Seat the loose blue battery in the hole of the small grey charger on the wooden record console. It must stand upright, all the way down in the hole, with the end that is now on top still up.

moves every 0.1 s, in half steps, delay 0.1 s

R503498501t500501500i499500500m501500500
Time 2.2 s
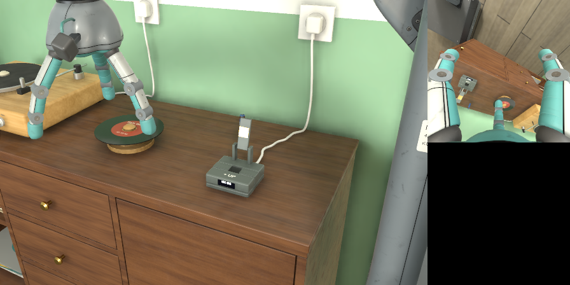C528 R459556381500600500412500547142t500418647i571541647m429541647e536498363

R509500514500498500500t500512500i490494500m510494500
R518504532500496500500
R531510559501494502500t500510499i491495499m509495499
R542514585503490501500t500507499i491495499m509495499
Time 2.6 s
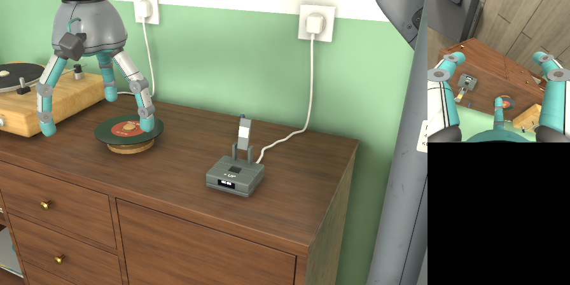C528 R461557386500600500411500545123t500430647i560535647m440535647e538497365

R551518603503490501500t500506500i490495500m510495500
R555522610503488501500t500505500i490494500m510494500
R556522612503488501500t500506500i489494500m511494500
R555522610504488501500t500507500i490494500m510494500
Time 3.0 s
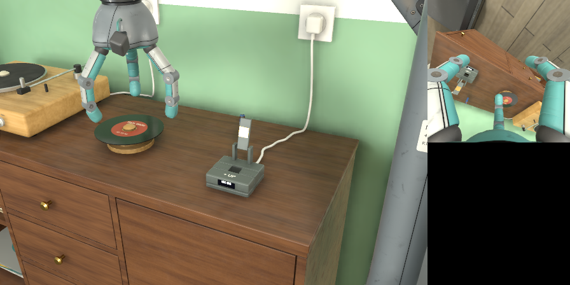C528 R470561405499600501408499539100t500438646i548528647m452528647e544495373

R555524610504488499500t500508500i490494500m510494500
R555526610504488499500t500508500i490494500m510494500
R555526610503486501500t500509500i490494500m510494500
R555526610503486501500t500509500i490494500m510494500
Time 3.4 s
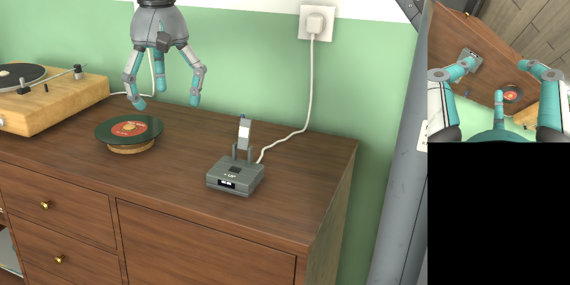C528 R480566424499600503405498532075t500448646i537521647m463521647e547495381

R557526609503488501500t500511500i490494500m510494500
R557528609504488501500t500512500i490494500m510494500
R555528608504488501500t500512500i491495500m509495500
R555530608504488501500t500512500i495497500m505497500
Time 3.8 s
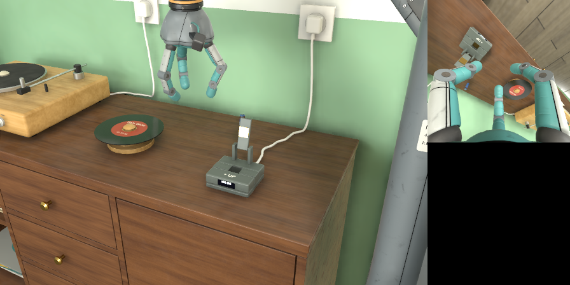C528 R489571444498600504403497524048t500462647i525515647m475515647e550498391

R553532609504488501500t500512500i497498500m503498500
R555534608504488501500t500503499i495497498m505497498
R554534606503488501500t500511496i483490492m517490492
R554536606503486501500t500504499i496497498m504497498
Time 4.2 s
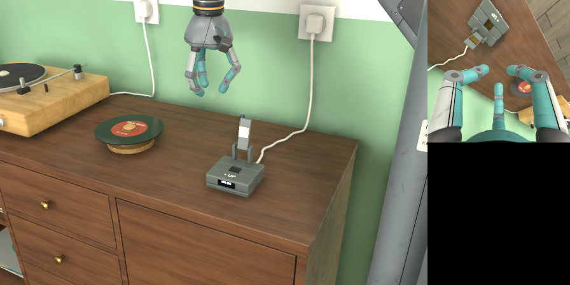C528 R499577463497600506401496516029t500472645i517510644m483510644e553503401

R552538607504486501500t500512497i489494495m511494495
R552540607504488501500t500498502i509505504m491505504
R551544605504488501500t500497502
R551548603504488501500
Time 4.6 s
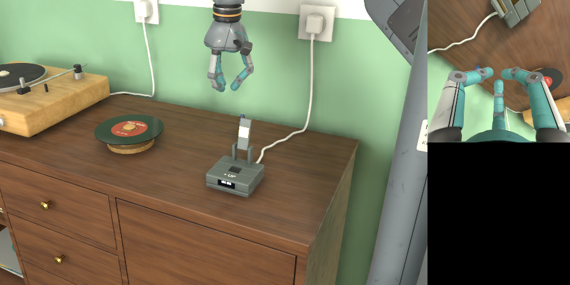C528 R508585482496600507400496508026t500477645i517510645m483510645e555513414

R549552599504488501500
R547558598503488501500m498501501
R541562587503488501500
R534568573502490499500
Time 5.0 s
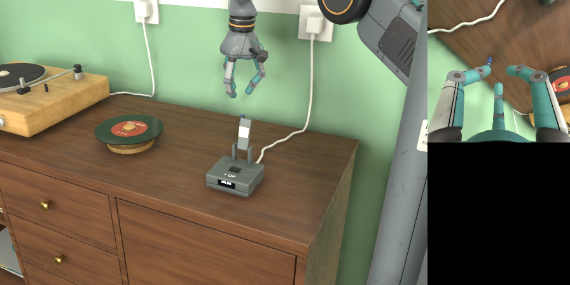C528 R516595500495600508400495501033t500475646i521512646m478512647e557528426

R523560549504492499500
R512546530504494501500
R505526513503496501500
R501512504
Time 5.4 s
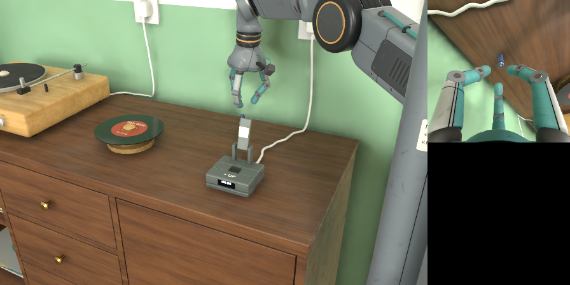C528 R519604506495599509400495496034t500475646i521512646m478512647e558538431

hold
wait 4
R501494497
hold
hold
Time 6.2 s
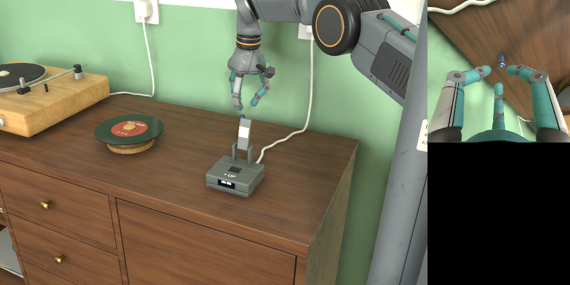C528 R518605507495599509400495496034t500475646i521512646m478512647e558539431

R503498497
hold
hold
R499510496
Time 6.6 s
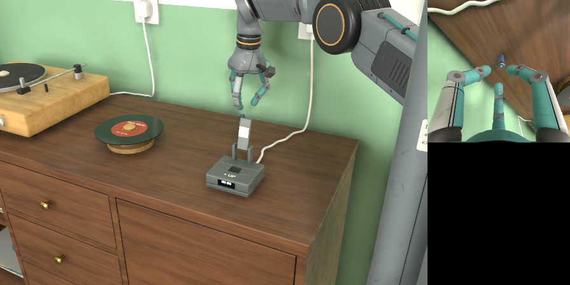C528 R519604507495599509400496496034t500475646i521512646m478512647e558538431

R497526492
R497542491
R497548492
R499542496
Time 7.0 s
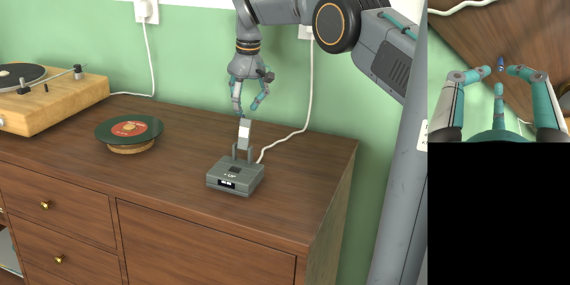C528 R518610506495599509400496496034t500475646i521512646m478512647e558538431

R499530498
R501514497
hold
hold
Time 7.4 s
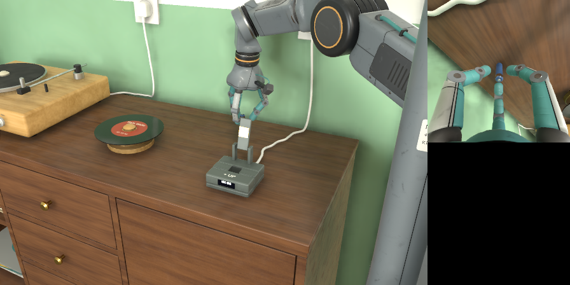C528 R518615505495599509400496496034t500475646i521512646m478512647e557539431

R502498499
hold
Rt500504500i497498500m505498500
hold
Rt500504500i496498500m505497500
Rt500504500i496498500m505497499
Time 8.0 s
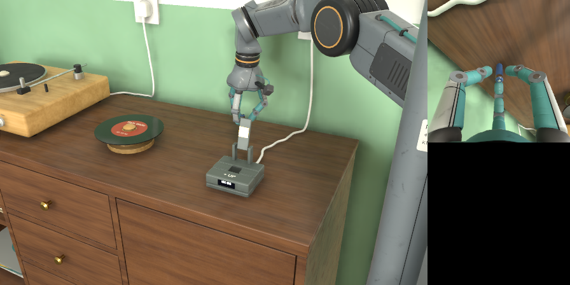C528 R518615505495599509400496496026t500479646i519510646m483510647e557539431

Rt500504500i496498500m505497499
Rt500504500i496498500m504497500
Rt500504500i496498500m504498500
Rt500504500i496498500m504498500
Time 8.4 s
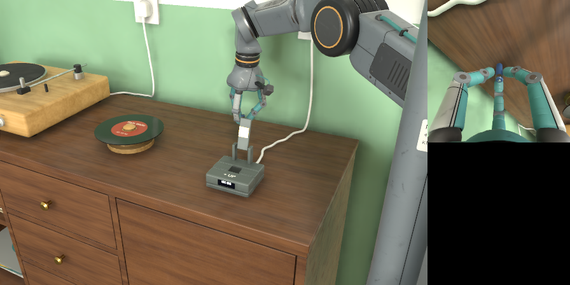C528 R518615505495599509400496496015t500484646i514508646m487507647e557539431

Rt500504500i496498500m504498500
Rt500504500i496498500m504497500
Rt500502499i497498498m503498498
Rt500504497i493496496m507496495
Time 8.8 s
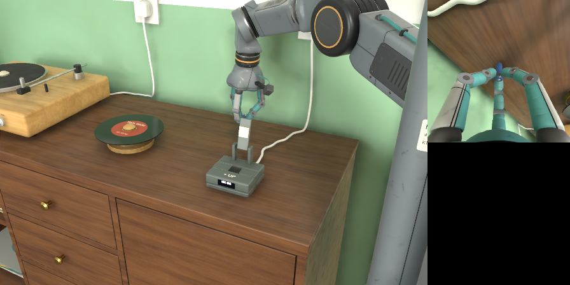C528 R518615505495599509400495496011t500486647i512507647m489506647e557539431

Rt500508495i490494493m511494492
Ri490494494m510494494
R501496497
R495488491m509495495
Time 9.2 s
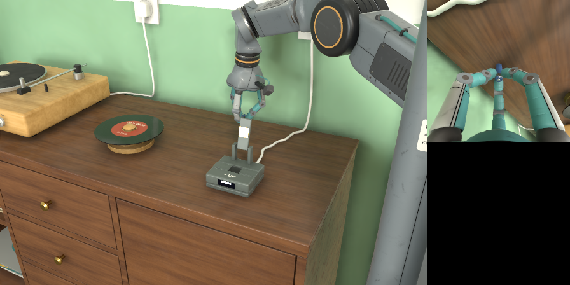C528 R518615505495599509400496496009t500487646i512507646m490505646e557539431

R485476482
R467462459
R452450436497500499500
R442450412
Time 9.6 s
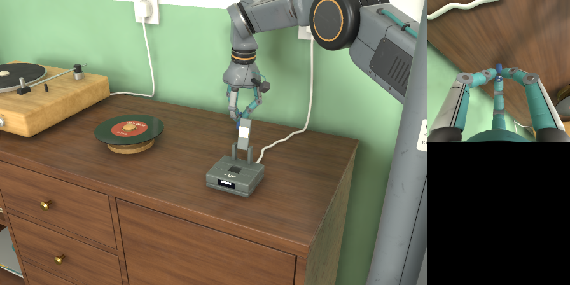C528 R513610500495599509400496496009t500487646i512507646m490506646e555533427

R442454400497500497500
R443462391497500499500
R448468387497500499500
R453476383496500499500
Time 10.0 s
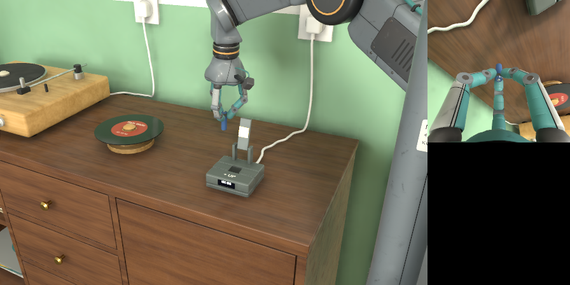C528 R502603481496600508400497496009t500487646i512507646m490506646e550520416

R458480381
R470486377496500499500
R482490377
R509500380495500498500
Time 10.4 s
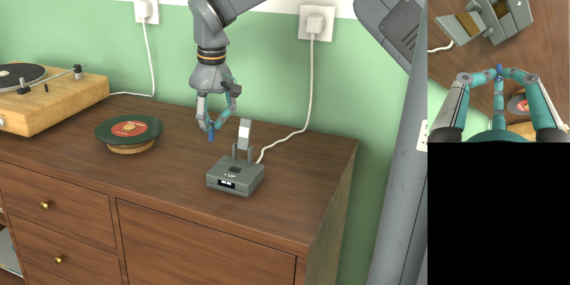C528 R496601460497600506400497496009t500487646i512507646m490506646e549508403

R534506391
R560514422
R570516452497500499500
R563514480
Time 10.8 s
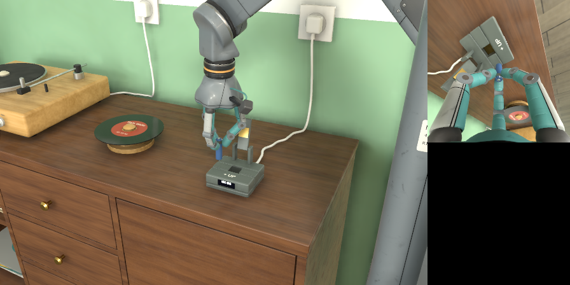C528 R504603445498600504400498496009t500487646i512507646m490506646e553498395

R546508492497500499500
R527504497
R513500500
hold
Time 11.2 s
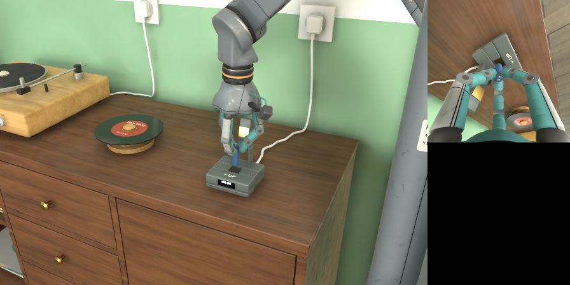C528 R510604444498600503400498496009t500487646i512507646m490506646e556497395

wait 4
R503500501
hold
hold
hold
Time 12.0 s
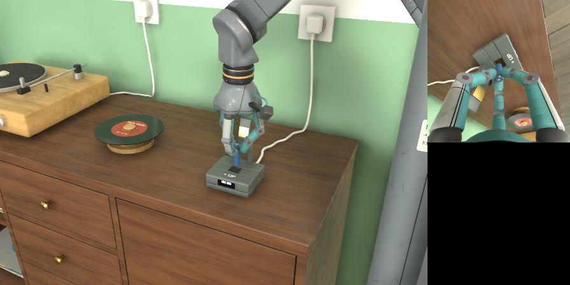C528 R510604444498600503400499496009t500487646i512507646m490506646e556497395

hold
R500502500
R500508500
R500512500
R502512499
R502510499
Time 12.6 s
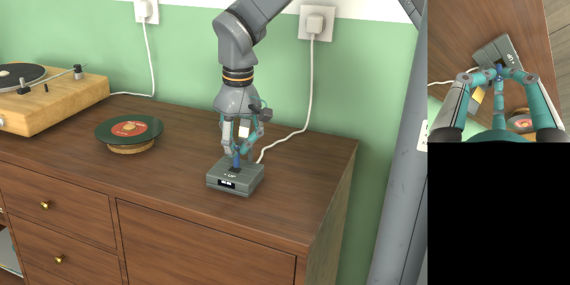C528 R510606444498600503400499496009t500487646i512507646m490506646e555498396

R502510499
R502512499
R502512499
R502512499
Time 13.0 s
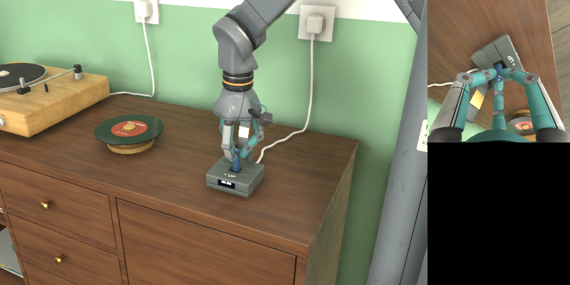C528 R510609444498600503400499496009t500487646i512507646m490506646e555499396

R502512499
R502512499
R502512499
R502512499
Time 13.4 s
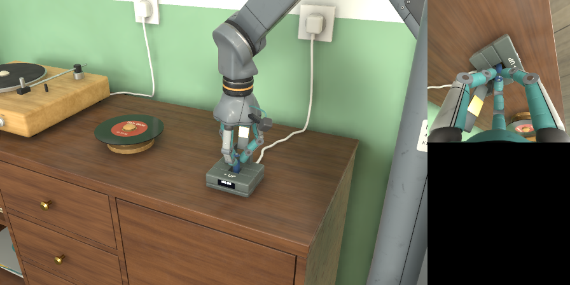C528 R510611444498600503400499496009t500487646i512507646m490506646e554500397

R502508499
R502504499
R502498499
hold
hold
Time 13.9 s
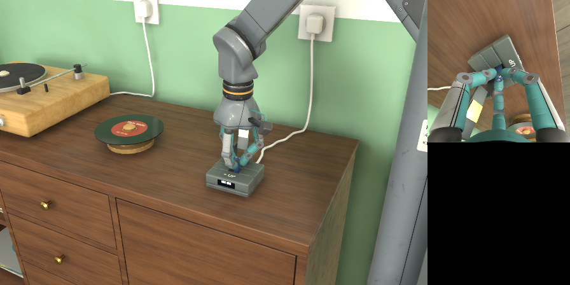C528 R510612444498600503400499496009t500487646i511507646m490506646e554500398

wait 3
Rt500506498i492494496m507497497
R502496499t500502499i497498499m503499499
Rt500499500i501500500m499500500
R502492499t500497500i502502500m497501500
R502480499t500495500i504503500m496502500
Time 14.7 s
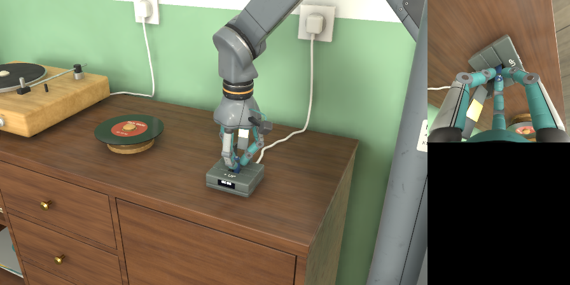C528 R510612444498600503400499496013t500485646i513507646m489506646e554500397

R499464498t500484500i514508500m485509500
R499440496t500475500i522512500m477514500
R497420492t500480500
R495406485m487507500
